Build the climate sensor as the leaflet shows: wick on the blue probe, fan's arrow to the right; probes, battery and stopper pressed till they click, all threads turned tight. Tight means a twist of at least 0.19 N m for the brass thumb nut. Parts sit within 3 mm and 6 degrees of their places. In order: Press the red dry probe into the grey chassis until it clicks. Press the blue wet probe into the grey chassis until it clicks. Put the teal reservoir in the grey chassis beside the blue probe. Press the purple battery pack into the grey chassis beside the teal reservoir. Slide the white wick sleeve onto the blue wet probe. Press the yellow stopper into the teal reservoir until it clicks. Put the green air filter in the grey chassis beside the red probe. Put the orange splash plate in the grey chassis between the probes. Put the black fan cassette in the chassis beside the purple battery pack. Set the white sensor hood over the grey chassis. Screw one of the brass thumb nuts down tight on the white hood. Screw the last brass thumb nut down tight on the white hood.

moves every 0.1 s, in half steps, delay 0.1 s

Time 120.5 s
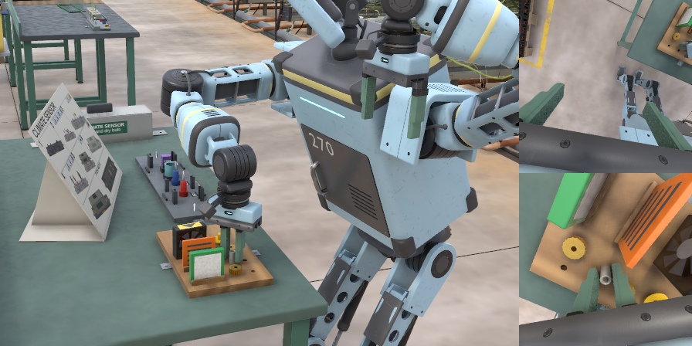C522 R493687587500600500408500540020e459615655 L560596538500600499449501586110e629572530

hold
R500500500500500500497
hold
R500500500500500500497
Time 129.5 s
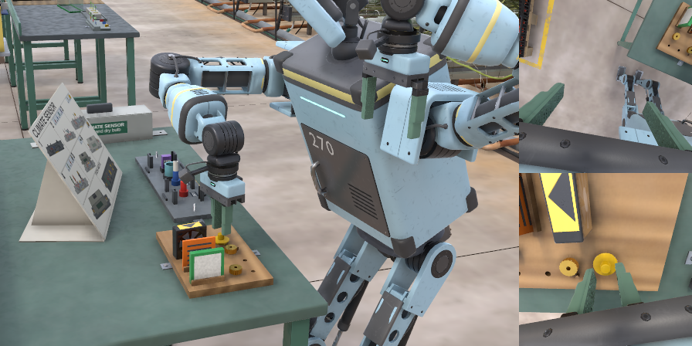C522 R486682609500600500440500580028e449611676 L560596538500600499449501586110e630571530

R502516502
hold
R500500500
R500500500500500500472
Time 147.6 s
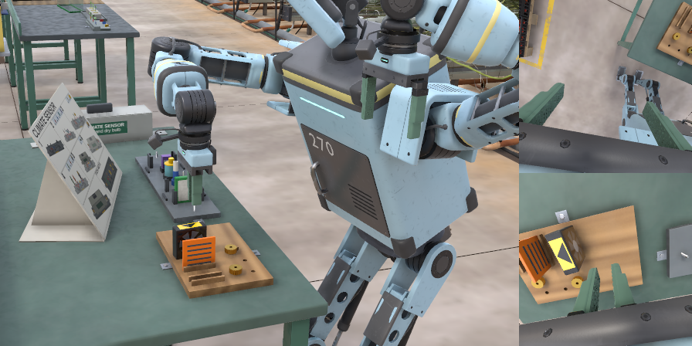C522 R472664607500600501463499593018e448602683 L560596538500600499449501586110e629572530

R516504398
R514506402
R513512418
R509516438
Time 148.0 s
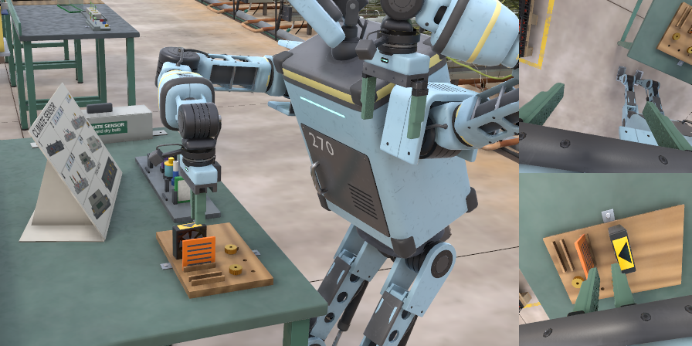C522 R475665585500600501463499593018e456603662 L560596538500600499449501586110e630571530

R503514468
hold
R498500500
hold
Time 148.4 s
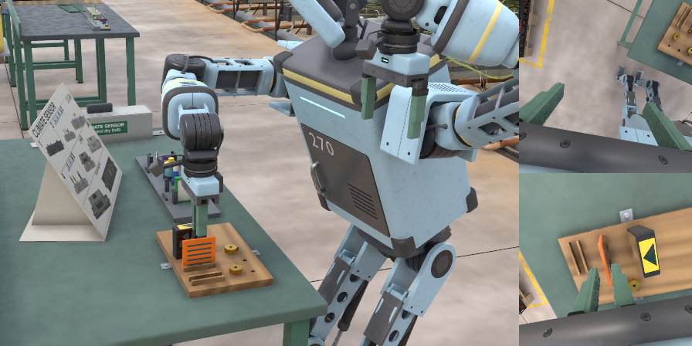C522 R476667579500600500463500593018e460606654 L560596538500600499449501586110e630571530

R500502500
R500520500
R498538500
R498544500
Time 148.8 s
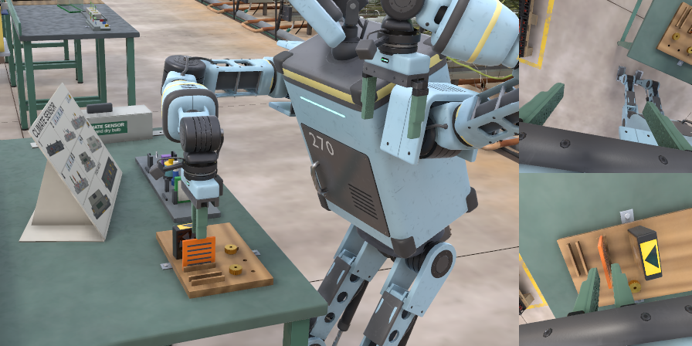C522 R476670579500600500463500593018e460607654 L560596538500600499449501586110e630571530

R500538500
R502522500
hold
hold
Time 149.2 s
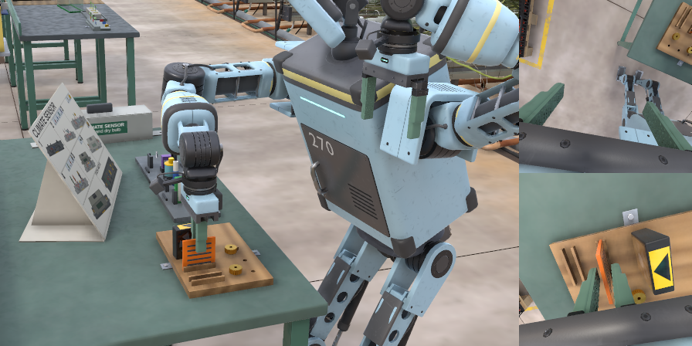C522 R476677579500600500463500593018e460611654 L560596538500600499449501586110e630571530

R500500500500500500496
hold
R500500500500500500496
hold
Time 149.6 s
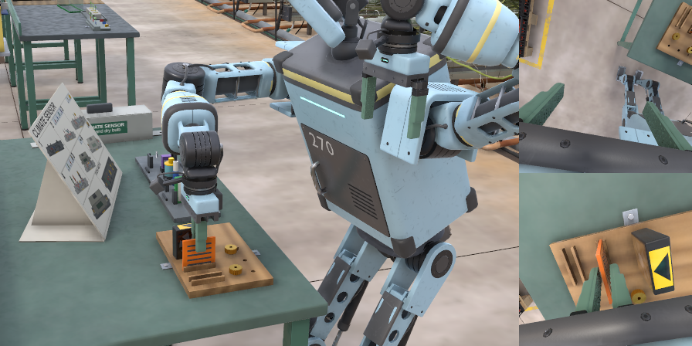C522 R476677579500600500463500593010e460611654 L560596538500600499449501586110e630571530

R500500500500500500497
hold
R500500500500500500497
hold
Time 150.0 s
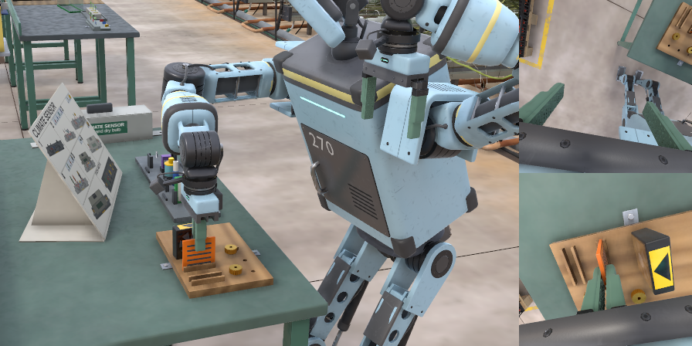C522 R476677579500600500463500593004e460611654 L560596538500600499449501586110e630571530

hold
R500500500500500500506
hold
hold
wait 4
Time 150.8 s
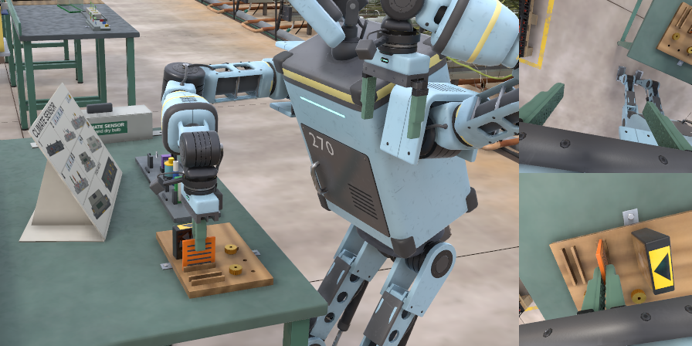C522 R476677579500600500463500593004e460611654 L560596538500600499449501586110e630571530

hold
R498466502
R498432506
R494414520
R491416540
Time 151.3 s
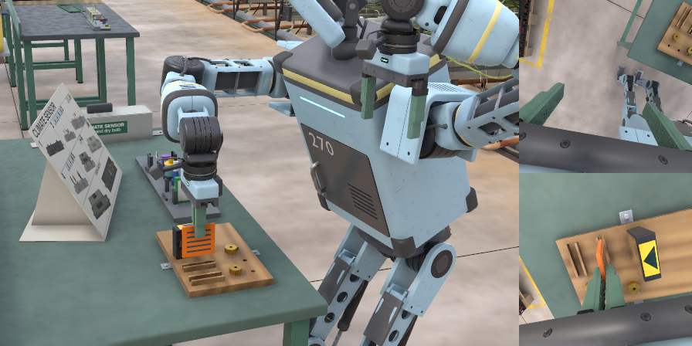C522 R476667580500600500463500593004e459607655 L560596538500600499449501586110e630571530

R487430564e475452558
R483452584
R480474596
R480490600
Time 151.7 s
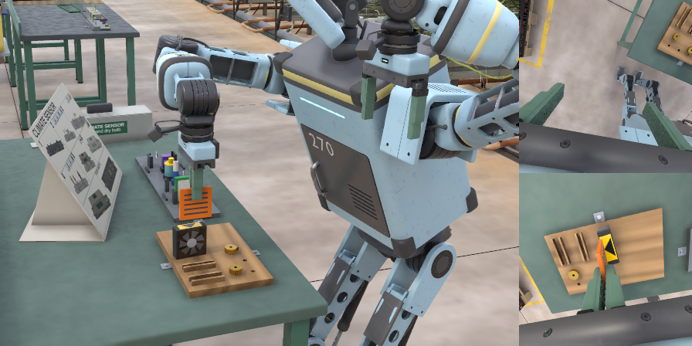C522 R473653595499600500463500593004e454597668 L560596538500600499449501586110e629572530

R480500602
R480502602
R480502602e488502600
R480502602e496498602
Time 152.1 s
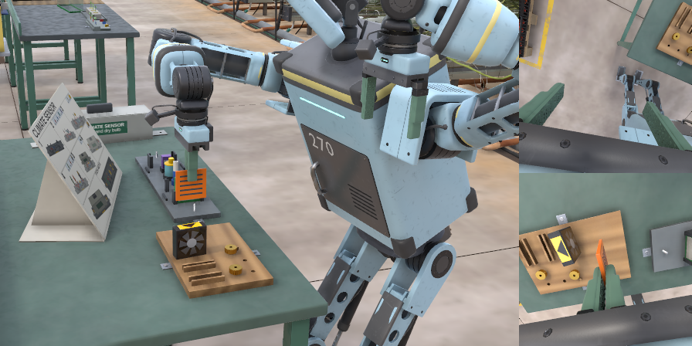C522 R468653618500600500463500593004e448597690 L560596538500600499449501586110e629572530

R480502602
R480502602
R480500602
R480500600
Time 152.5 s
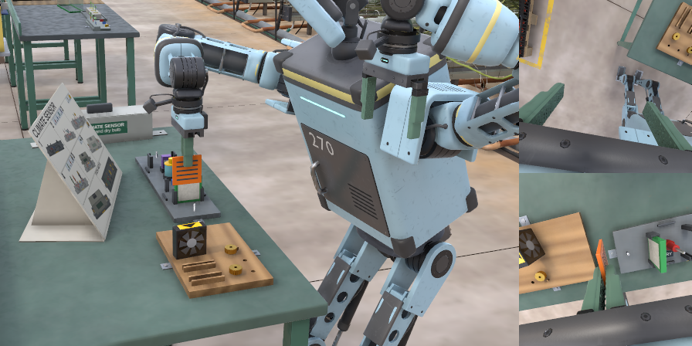C522 R463653641500600500463500593004e448599714 L560596538500600499449501586110e630572530

R480500600
R480502602e542514605
R480506602
R482510598
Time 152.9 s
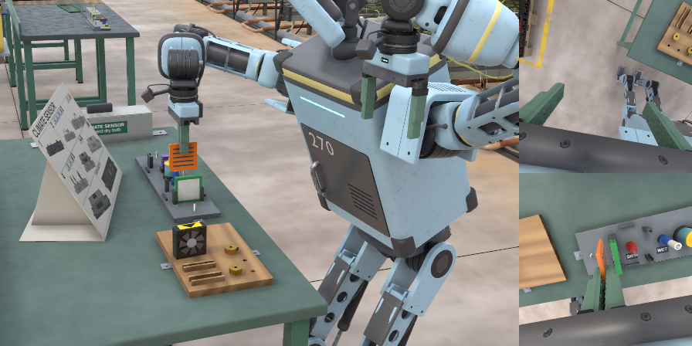C522 R459654663500600500463500593004e455603738 L560596538500600499449501586110e630572530

R481524592
R483538582
R489550558
R492552530
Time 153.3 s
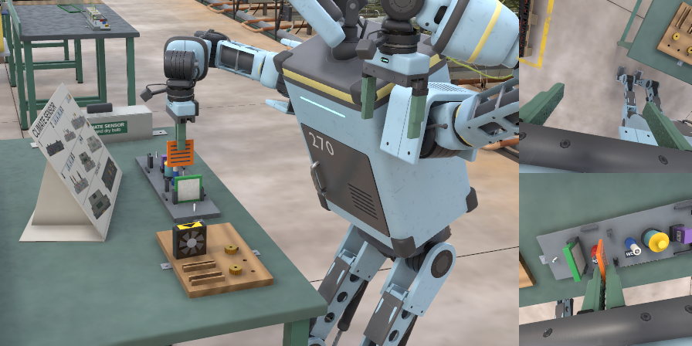C522 R455660683500600500463500593004e468609757 L560596538500600499449501586110e630572530

R496534510
hold
R500500500
hold
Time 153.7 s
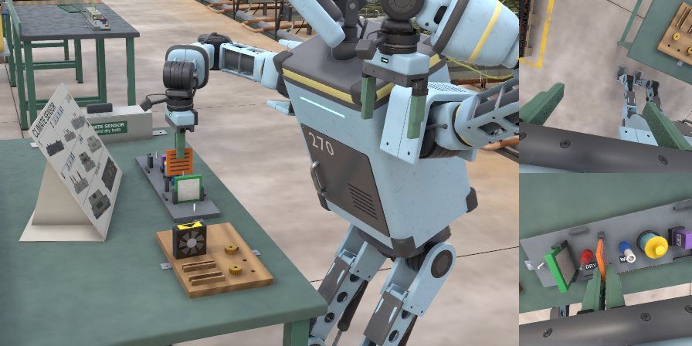C522 R454666685500600500463500593004e471612761 L560596538500600499449501586110e630571530

hold
R500504500
R500508500
R500510500
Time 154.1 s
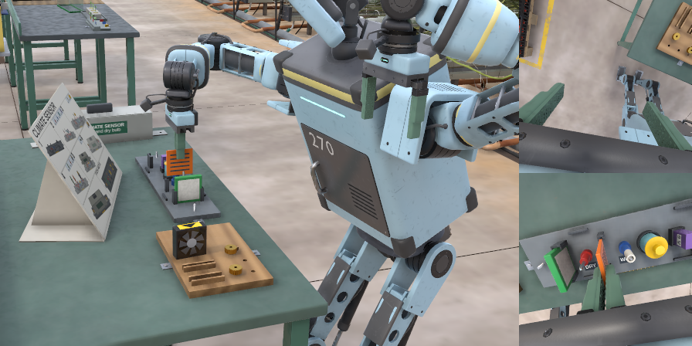C522 R454667685500600500463500593004e471612761 L560596538500600499449501586110e630571530

R500510500
R500512500
R500510500
R500510500
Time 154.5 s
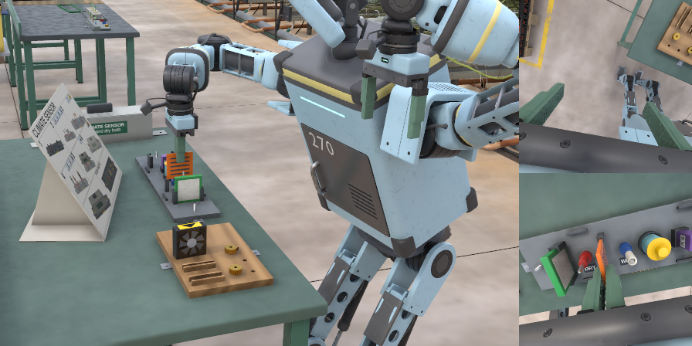C522 R454669685500600500463500593004e471613761 L560596538500600499449501586110e630571530

R500510500
R500510500
R500510500
R500510500
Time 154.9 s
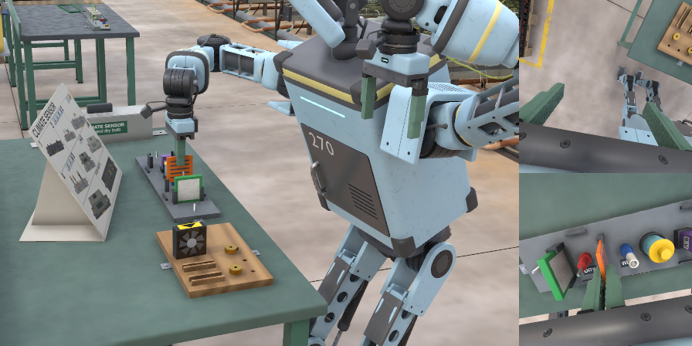C522 R454671685500600500463500593004e471613761 L560596538500600499449501586110e630571530

R500510500
R500510500
R500510500
R500510500
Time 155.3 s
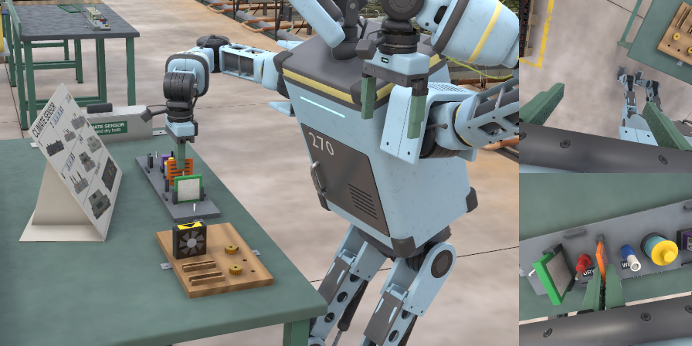C522 R454674685500600500463500593004e471614760 L560596538500600499449501586110e630571530

R500510500
R500510500
R500510500
R500510500
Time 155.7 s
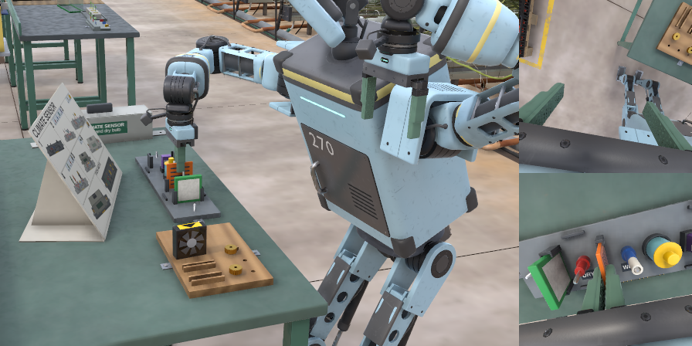C522 R454676685500600500463500593004e471614760 L560596538500600499449501586110e630571530

R500510500
hold
R500502500
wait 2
R500502500500500500510
